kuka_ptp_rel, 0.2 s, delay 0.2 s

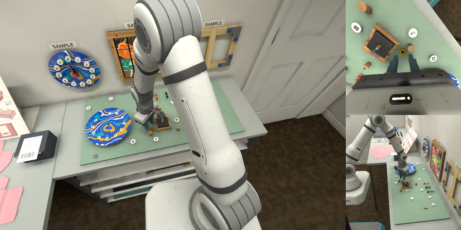R joints -27 35 120 0 25 -25, 462 201 60, 0 0 -100, -78 62 0, 29. Torso joints 525. Base. Head -7 53. Camera -3 141 748, 59 -7 -80, -12 -99 0

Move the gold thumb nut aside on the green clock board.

PTP_REL {A1 0.11, A2 1.38, A3 -0.29, A4 0.00, A5 -1.07, A6 -0.10}
